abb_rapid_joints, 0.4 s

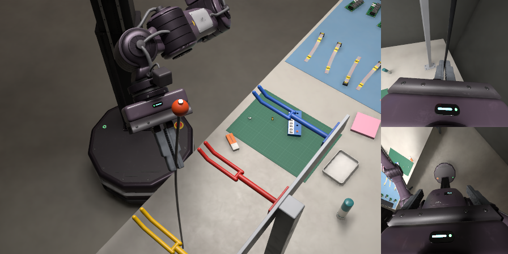R joints 167 16 -122 81 53 115 -72, 308 -18 1640, 0 0 -100, 0 -100 0, 110. L joints 58 23 -21 81 -49 -81 -92, 743 273 1363, 75 30 -58, 43 -90 9, 4. Torso joints 945. Camera 1109 333 2026, -55 -4 -83, -1 100 -5
T_ROB_R: MoveAbsJ [166.6,16.2,-122.0,80.9,53.5,115.1,-72.1], vmax, fine, tool0;
T_ROB_R: g_MoveTo 110.0;
T_ROB_L: MoveAbsJ [58.4,23.1,-21.1,80.8,-49.5,-80.9,-92.2], vmax, fine, tool0;
T_ROB_L: g_MoveTo 3.8;
Set_torso [945.2];

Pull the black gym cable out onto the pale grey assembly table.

T_ROB_L: MoveAbsJ [51.1,19.3,-14.3,88.8,-46.4,-87.4,-83.5], vmax, fine, tool0;
T_ROB_L: g_MoveTo 0.3;
